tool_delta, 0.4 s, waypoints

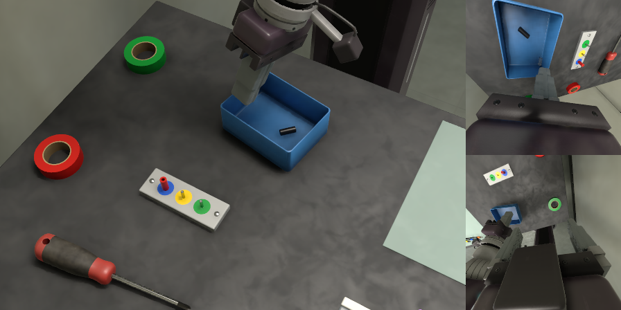R -148 353 539, 0 100 0, -79 0 61, 94. L -13 552 461, -35 93 -14, -62 -34 -71, 0. Camera 632, -4 84 55, 100 5 0

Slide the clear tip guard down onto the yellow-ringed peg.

R500500500 L502494514501509500501
